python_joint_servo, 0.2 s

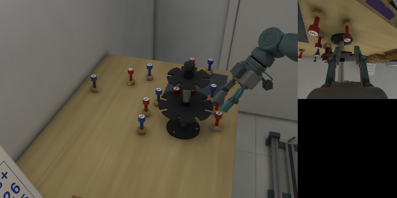R joints 42 79 4 4 35 -70 99, 506 -240 103, 50 28 -82, -50 87 0, 36. Torso joints 715. Base. Camera 526 562 664, 21 -79 -58, -96 -27 1
arm.servo_j([0.725, 1.373, 0.004, 0.004, 0.614, -1.221, 1.722])
arm.gripper.move(0.036)
torso.move(0.715)
base.move(0.000, 0.000, 0.000)

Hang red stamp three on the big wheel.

arm.servo_j([0.726, 1.323, 0.007, 0.007, 0.629, -1.186, 1.693])
